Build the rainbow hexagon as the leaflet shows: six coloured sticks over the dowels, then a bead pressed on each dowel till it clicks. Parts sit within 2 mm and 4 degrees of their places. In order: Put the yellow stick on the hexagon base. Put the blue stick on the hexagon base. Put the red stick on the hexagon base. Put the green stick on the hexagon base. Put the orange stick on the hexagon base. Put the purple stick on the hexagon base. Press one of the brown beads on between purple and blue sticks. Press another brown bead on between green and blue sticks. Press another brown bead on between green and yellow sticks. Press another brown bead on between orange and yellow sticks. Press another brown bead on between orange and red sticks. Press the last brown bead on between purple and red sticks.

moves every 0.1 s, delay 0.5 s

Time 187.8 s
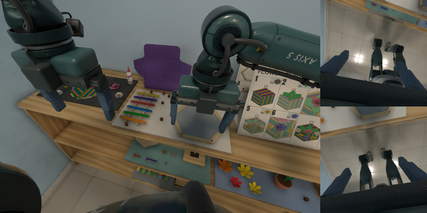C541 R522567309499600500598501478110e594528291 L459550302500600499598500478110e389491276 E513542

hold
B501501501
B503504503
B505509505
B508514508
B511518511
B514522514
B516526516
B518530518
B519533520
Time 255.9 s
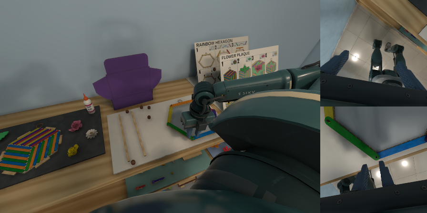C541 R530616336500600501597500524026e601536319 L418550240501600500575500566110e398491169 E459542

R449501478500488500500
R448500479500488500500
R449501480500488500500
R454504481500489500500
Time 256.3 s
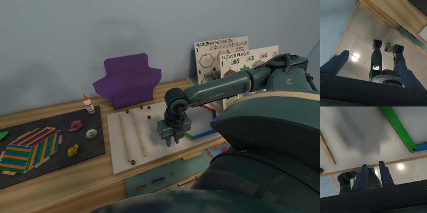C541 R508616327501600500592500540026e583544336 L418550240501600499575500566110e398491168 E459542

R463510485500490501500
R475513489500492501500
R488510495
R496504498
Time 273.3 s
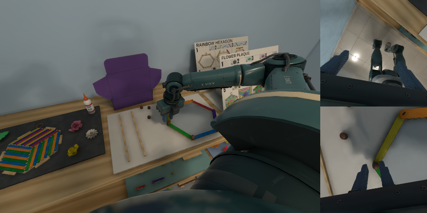C541 R506617363493599513587500550026e579544339 L418550240501600500575500566110e398491169 E459542

R464501530501505501500
R467505528500505501500
R474510523500504500500
R482513516501503500500
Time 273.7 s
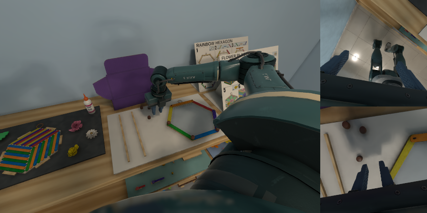C541 R493617374493599513590500544026e567546345 L418550240501600499575500566110e398491169 E459542

R491509508
R497504503
hold
hold
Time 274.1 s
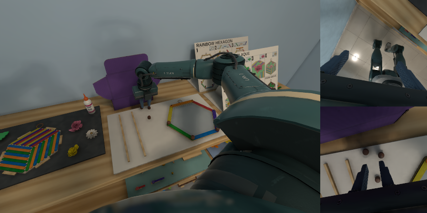C541 R476618387494599513593501538026e545549350 L418550240501600500575500566110e398491169 E459542

R500503500
R500506500
R500509499
R500510500
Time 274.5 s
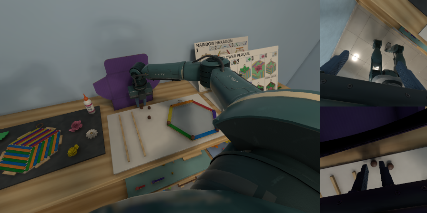C541 R473621390494599514593500536026e541550350 L418550240501600500575500566110e398491169 E459542

R500508500
R500505500
hold
hold
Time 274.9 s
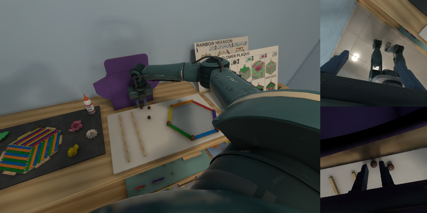C541 R473624390494599514593500536026e541551350 L418550240501600499575500566110e398491169 E459542

R500500500500500500474
hold
hold
hold
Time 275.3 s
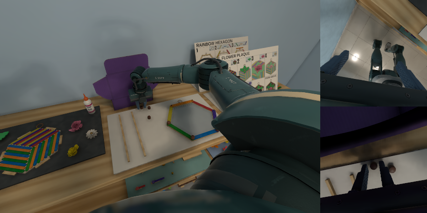C541 R473626390494599514593500536026e541552349 L418550240501600500575500566110e398491169 E459542

R500499500
R500493500
R502487500
R509482501500501500500
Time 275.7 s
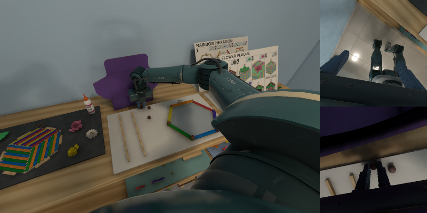C541 R473626390494599514593500536016e541552349 L418550240501600500575500566110e398491169 E459542

R519480503500503500500
R533484504499505500500
R544490505499505500500
R552496506500505500500
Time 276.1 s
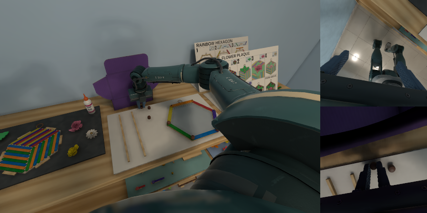C541 R473624390494599514593500536016e541552349 L418550240501600499575500566110e398491168 E459542

R554499506500506500500
R553502506500506500500
R548504505499505500500
R539506504499505499500
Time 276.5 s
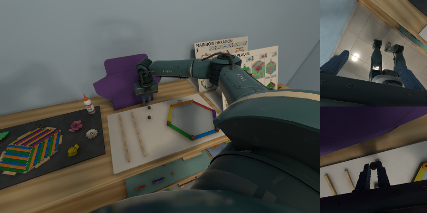C541 R483617391495599514595500531016e549548349 L418550240501600500575500566110e398491169 E459542

R526507503500504499500
R514506502
hold
hold
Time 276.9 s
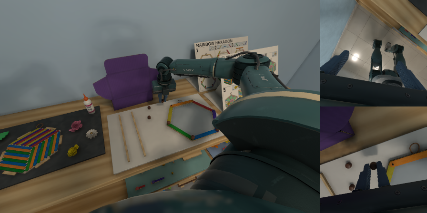C541 R505617394496599515597501524016e566546345 L418550240501600500575500566110e398491169 E459542

hold
R500500499
R500500497
R501500495
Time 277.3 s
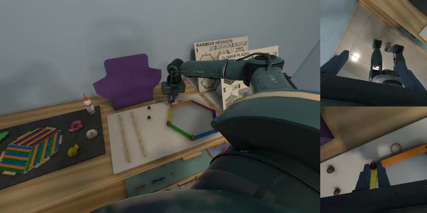C541 R514619395497599515598500520016e573546342 L418550240501600500575500566110e398491169 E459542

R501501494
R501501494
R500501495
R500502497
R500503499
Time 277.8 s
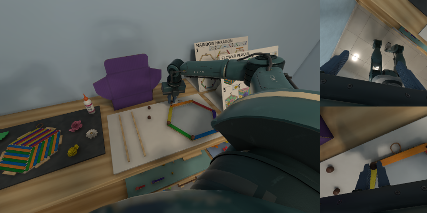C541 R514619394497599515598500519016e574546342 L418550240501600500575500566110e398491169 E459542

R500503501
R500504502
R500505501
R500505500
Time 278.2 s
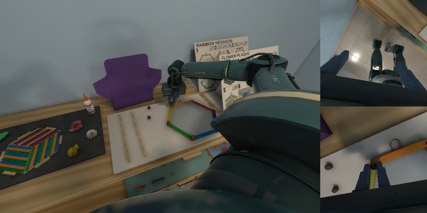C541 R515620392497599515598500519016e575546341 L418550240501600500575500566110e398491169 E459542

R500504500
hold
hold
hold
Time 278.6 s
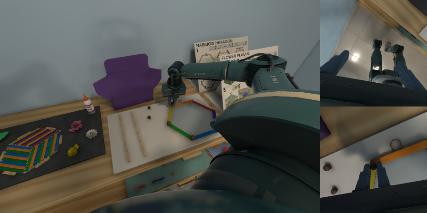C541 R515621393497599515598500520016e574546342 L418550240501600499575500566110e398491169 E459542

R500503500
R500506500
R500508500
R500510500
R500511499499500500500
hold
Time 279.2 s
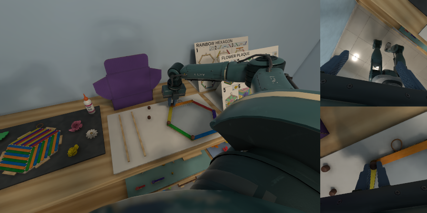C541 R515623393497599515598500520016e574546342 L418550240501600499575500566110e398491169 E459542

R500509500499500500500
Re497498502
hold
hold
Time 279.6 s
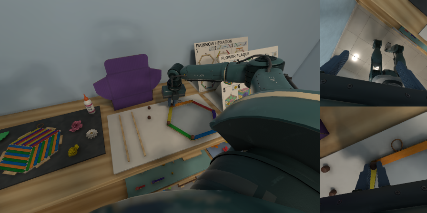C541 R514623393497599515598500519016e574547342 L418550240501600500575500566110e398491169 E459542

hold
R501504499
R501501499499500500510
hold
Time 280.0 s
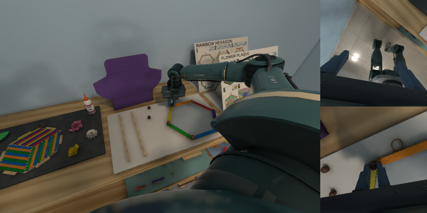C541 R514623393497599515598500519016e574546342 L418550240501600500575500566110e398491169 E459542

R500500500500500500500
hold
R500498500
R500491500
R499484500
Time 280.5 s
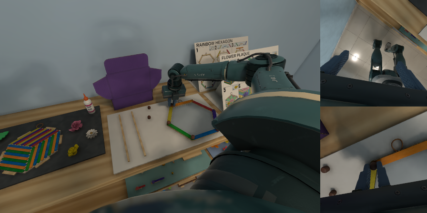C541 R515623392497599514598500519025e574545342 L418550240501600499575500566110e398491168 E459542

R490485499498503500500
R480490499496507500500
R465495498495510500500
R455497497495512500500
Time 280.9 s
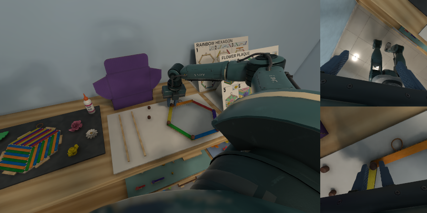C541 R515623392497599515598500519026e574545342 L418550240501600499575500566110e398491168 E459542

R448500496494513499500
R449504497494513499500
R459510497495511500500
R472513497496509500500
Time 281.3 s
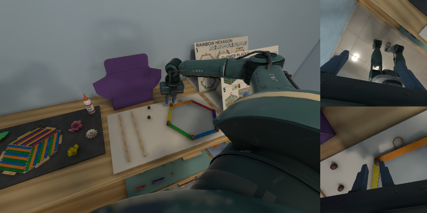C541 R509617392498599511599501512026e568545345 L418550240501600500575500566110e398491169 E459542

R486509499498505500500
R495504500499502500500
hold
hold
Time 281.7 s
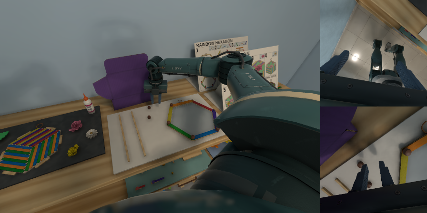C541 R489618391500600503600500494026e549548349 L418550240501600499575500566110e398491168 E459542

R501502500
R501505500
R500509500
R500511500
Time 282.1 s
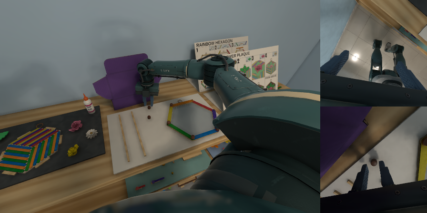C541 R483621390500600500599500488026e544550350 L418550240501600499575500566110e398491168 E459542

R500509500
R500504500
hold
hold
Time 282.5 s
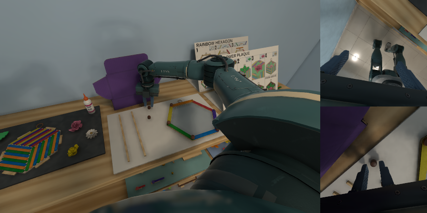C541 R483623390500600500599500487026e544551350 L418550240501600500575500566110e398491169 E459542

R500500500500500501474
hold
hold
hold
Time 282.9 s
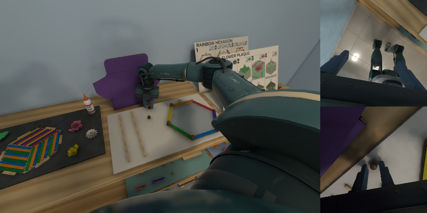C541 R483626390500600500599500488026e544552349 L418550240501600500575500566110e398491168 E459542

hold
hold
R500497500
R500491500
R505484501500501500500
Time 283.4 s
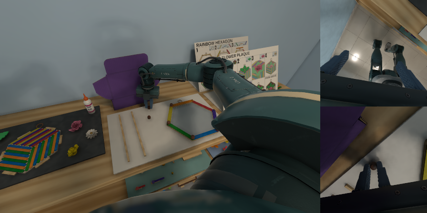C541 R483626390499600500599501488016e544552349 L418550240501600500575500566110e398491168 E459542

R513480503500503500500
R526482507500506500500
R538488510500507500500
R547493512500508500500
R553497514499508500500
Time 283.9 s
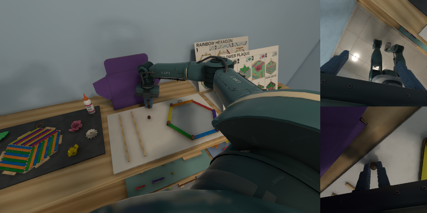C541 R483623390499600500599501488016e545551349 L418550240501600499575500566110e398491168 E459542

R554500514499508500500
R555501514500509499500
R555501514500509499500
R555500514500509500500
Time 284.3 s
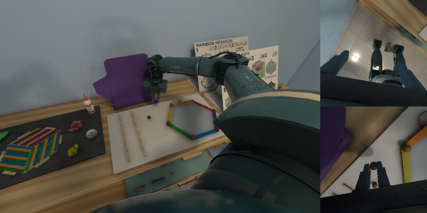C541 R496617393499600500598501480016e553548349 L418550240501600499575500566110e398491168 E459542

R553501514500508500500
R551502514500508500500
R543505512500508500500
R532507509501507500500
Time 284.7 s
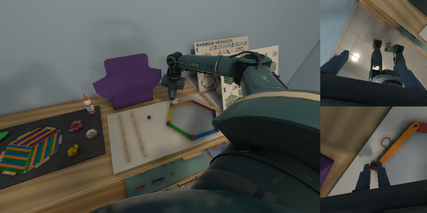C541 R521616400500600500594500466016e569546344 L418550240501600500575500566110e398491168 E459542

R519507505500504499500
R509504502500502499500
hold
R500500500
